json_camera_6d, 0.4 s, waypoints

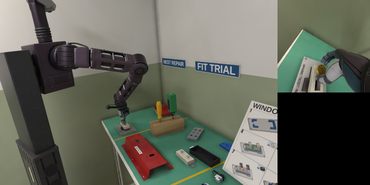R -102 178 1200, 11 95 28, 1 -29 96, 38, tips 13 14 105, 20 65 105, 5 65 105, -9 33 55, -18 32 50. Base. Camera 549, -11 -95 -28
{"arm": {"position": [-0.102, 0.178, 1.200], "rotation": [-0.994, 0.103, 0.042, 0.011, -0.287, 0.958], "gripper": 0.038, "thumb": [0.013, 0.014, 0.105], "index": [0.020, 0.065, 0.105], "middle": [0.005, 0.065, 0.105], "ring": [-0.009, 0.033, 0.055], "little": [-0.018, 0.032, 0.050]}, "base": [0.000, 0.000, 0.000]}

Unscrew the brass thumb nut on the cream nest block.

{"arm": {"position": [-0.102, 0.179, 1.196], "rotation": [-0.671, -0.135, 0.729, 0.732, -0.273, 0.624], "gripper": 0.039, "thumb": [0.012, 0.014, 0.105], "index": [0.021, 0.065, 0.105], "middle": [0.005, 0.065, 0.105], "ring": [-0.009, 0.033, 0.055], "little": [-0.018, 0.032, 0.050]}, "base": [0.000, 0.001, 0.000]}
